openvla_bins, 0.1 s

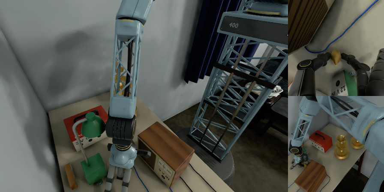R -81 316 616, -4 80 60, -22 58 -78, 27, tips 0 -27 176, 30 125 157, 0 24 178, -30 124 157. Camera 1415, 4 -79 -61

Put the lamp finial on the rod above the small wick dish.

128 125 126 128 128 128 17 128 129 128 128 126 130 128 126 127 128 127 129
